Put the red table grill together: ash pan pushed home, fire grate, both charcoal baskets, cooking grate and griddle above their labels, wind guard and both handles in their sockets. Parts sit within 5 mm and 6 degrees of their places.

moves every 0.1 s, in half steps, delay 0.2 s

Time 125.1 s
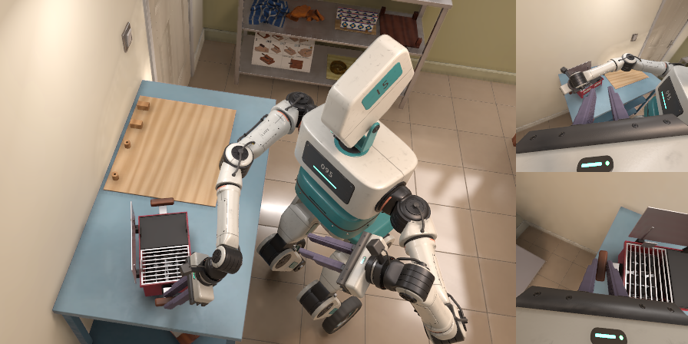C553 R465829380441580489482500598022e507772462 L549747385432549554550477584030e635777351

hold
hold
R496560508
R496556508
R497546510
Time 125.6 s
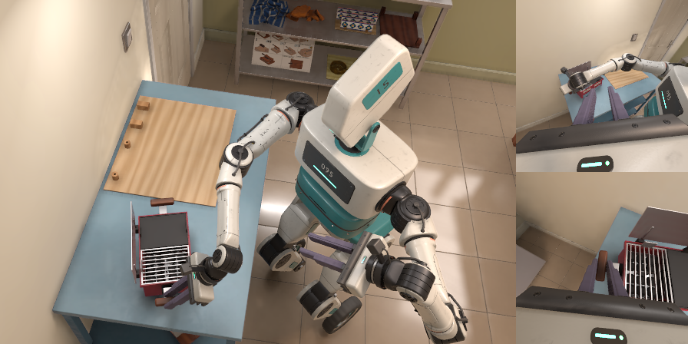C553 R465829381441580489482500598022e507772462 L549747385432549554550477584030e635777351

R497534510
R497522510
R499512508
R499506508
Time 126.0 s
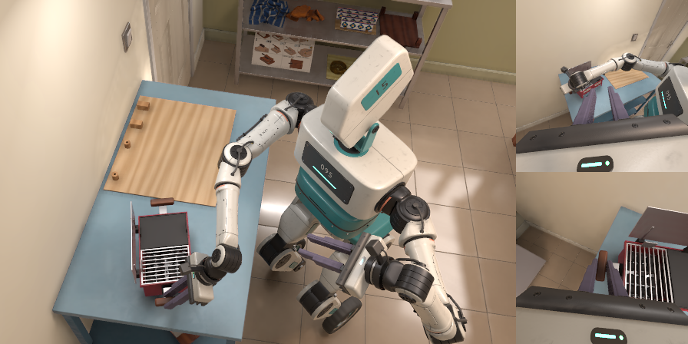C553 R465829381442581489482501598022e506772463 L549747385432549554550477584030e635777351

R497504507
hold
hold
hold
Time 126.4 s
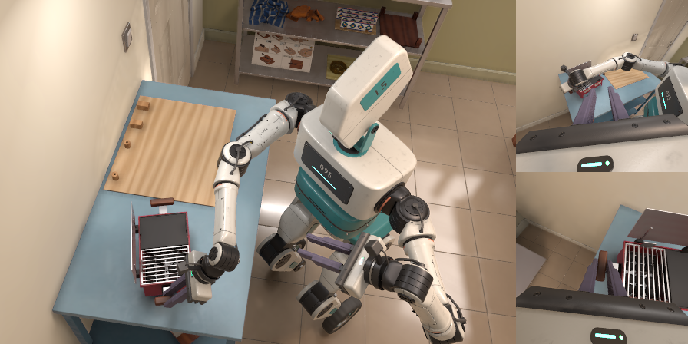C553 R465829381444582490482500598021e506771463 L549747385432549554550477584030e635777351

R500504503500502497540
R500496500500502497540
R500494500499502498540
R502496499500500500540
R500498500500500500522
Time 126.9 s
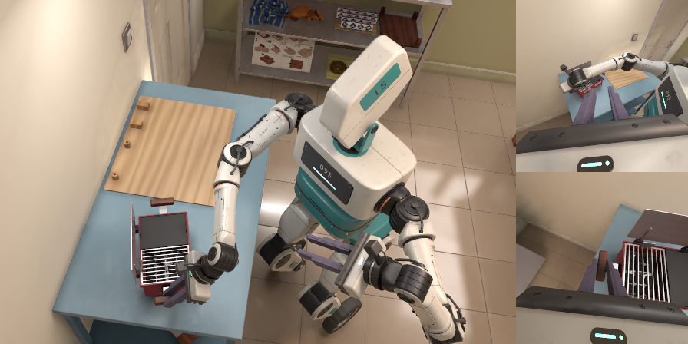C553 R465828381444582490483500599033e507771463 L548747385432549554550477584030e635777351

R499496498
R493496500
R490498500500498503500
R491500501
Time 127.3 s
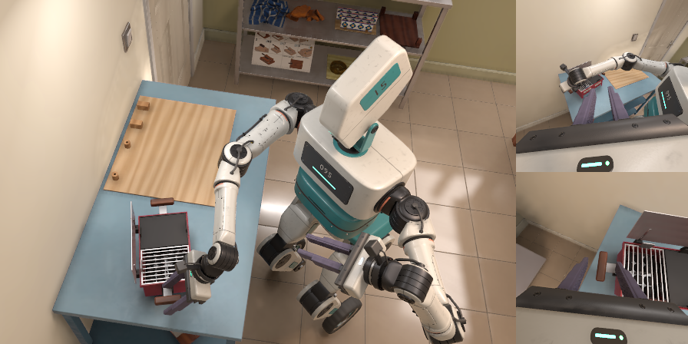C553 R464827381444582490483500599066e507771463 L548747385432549554550477584030e635777351

hold
hold
hold
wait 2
R502502499
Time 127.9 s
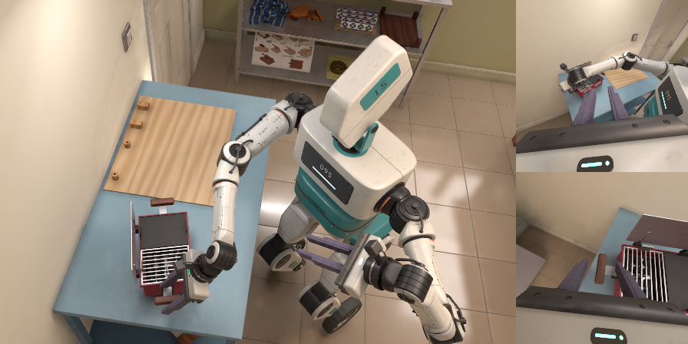C553 R463827381443582490482500598066e506771463 L548747385432549554550477584030e635777351

hold
hold
R500500500
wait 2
R500504500
R500508500
R500514500
R500518500
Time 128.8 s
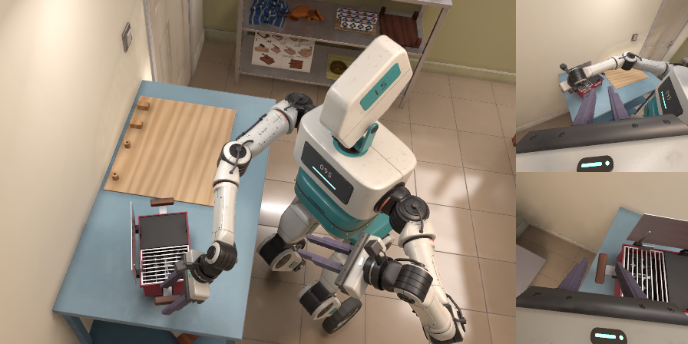C553 R463827381443582490482500598066e506771463 L548747385432549554550477584030e635777351

R500520500
R500530500
R500538500
R500544503
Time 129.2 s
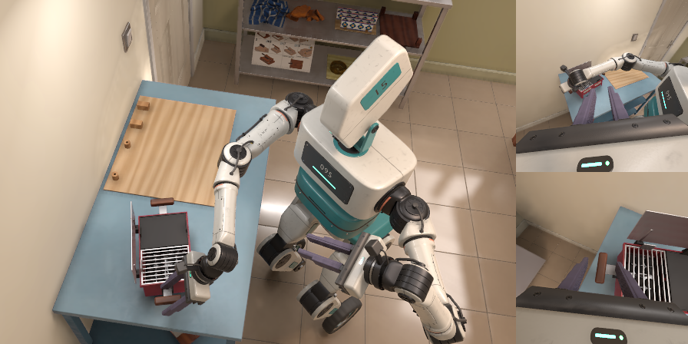C553 R463829381442581490482500598066e506772463 L549747385432549554550477584030e635777351

R500548503
R500550503
hold
hold
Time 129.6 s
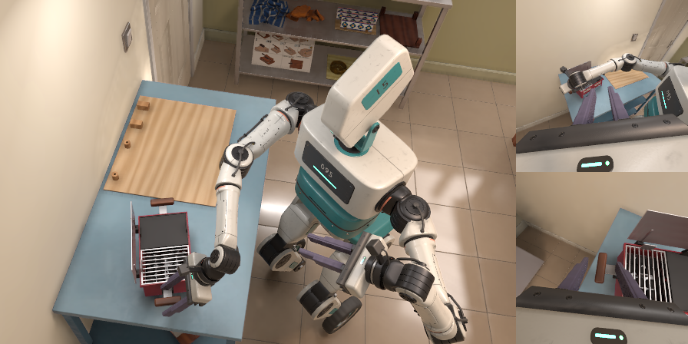C553 R463830381440580490482499598066e507773462 L549747385432549554550477584030e635777351

hold
R500544503
R500548503
R500550503
R500548503
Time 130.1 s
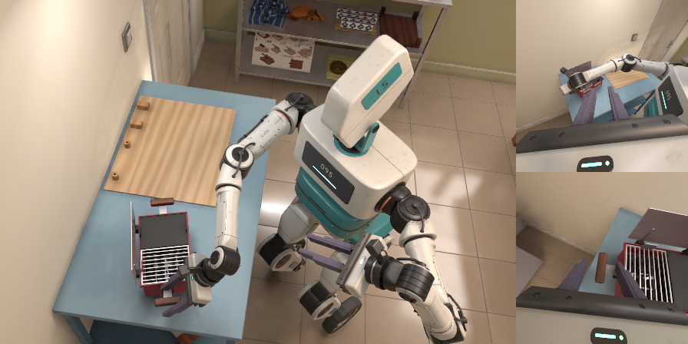C553 R463831381440580490482498598066e507773462 L549747385432549554550477584030e635777351

hold
hold
R500540503
R500528503
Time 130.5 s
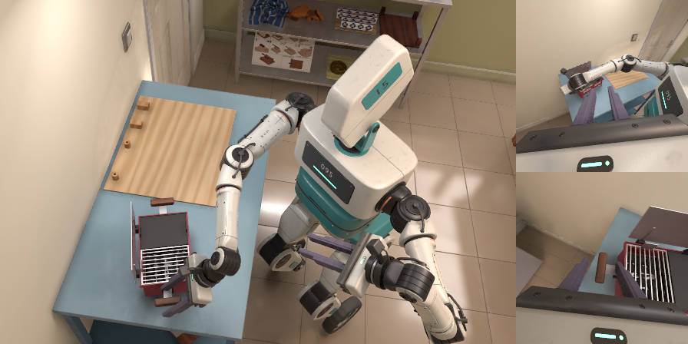C553 R463831381440579491482498598065e507774462 L549747385432549554550477584030e635777351

R500504503
R500478503
R502450503
R512432506
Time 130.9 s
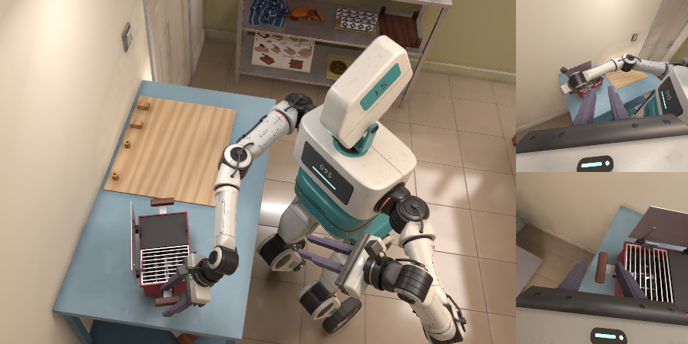C553 R463831381442581491482499598066e507773462 L548747385432549554550477584030e635777351

R532438517
R549448531
R564456545
R576460551
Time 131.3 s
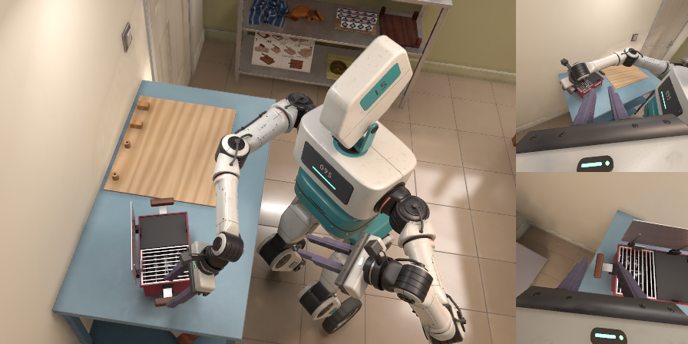C553 R468818384443582489482500598066e505766465 L548747385432549554550477584030e635777351

R579464552
R574468548
R554476538
R535486524
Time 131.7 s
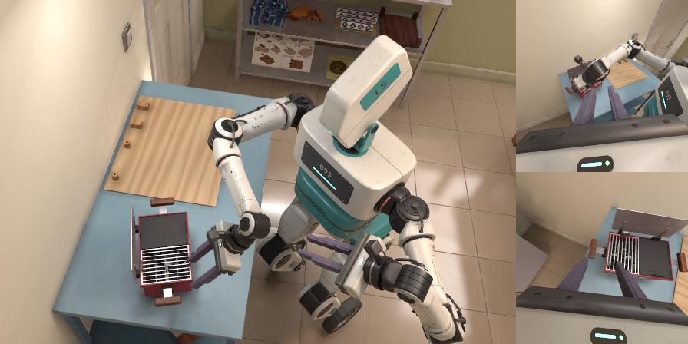C553 R484809395443581489482501598066e499758473 L548747385432549554550477584030e635777351

R515494511
hold
R502502499
hold
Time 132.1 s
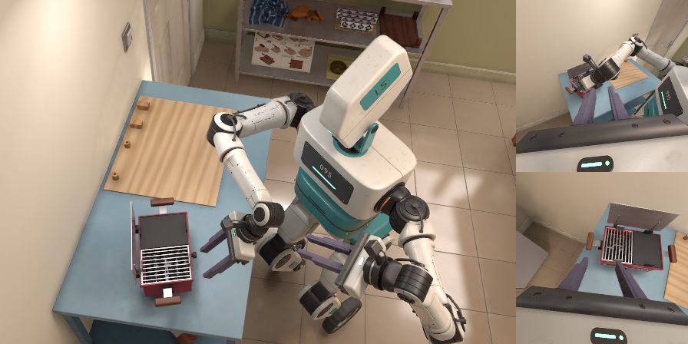C553 R490806399443581489482501598066e498755475 L548747385432549554550477584030e635777351

hold
hold
hold
hold
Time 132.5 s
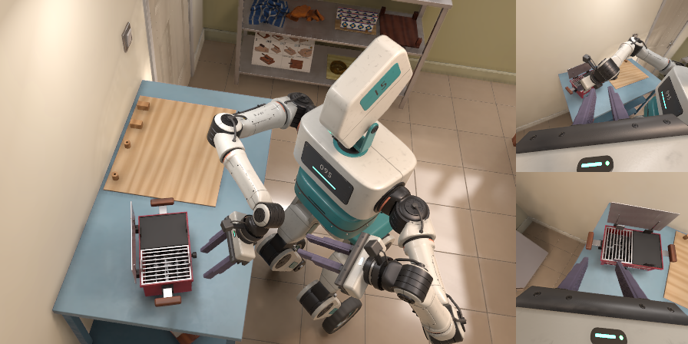C553 R490806399443582490482500598066e499755475 L548747385432549554550477584030e635777351

hold
hold
hold
hold
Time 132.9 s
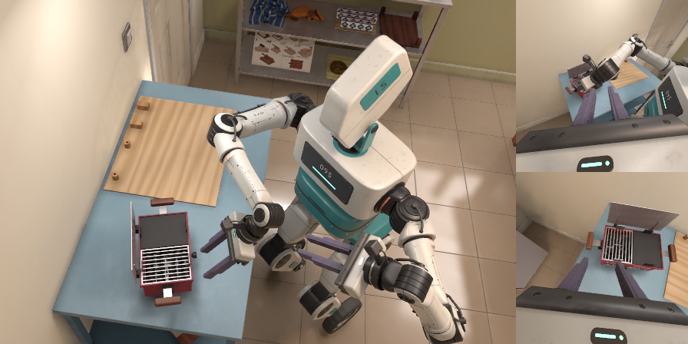C553 R490806399443582490482500598066e499755475 L548747385432549554550477584030e635777351

hold
hold
hold
hold
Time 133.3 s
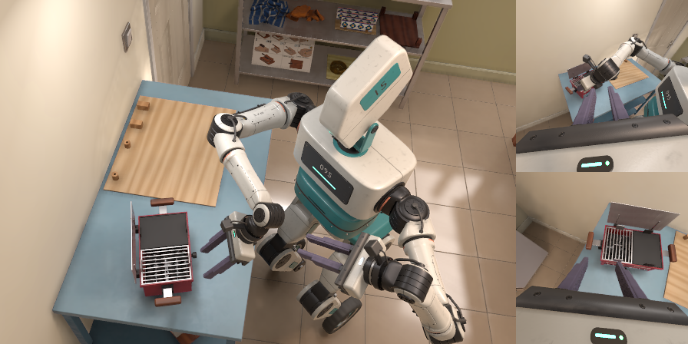C553 R490806399443582490482500598066e499755475 L548747385432549554550477584030e635777351

done
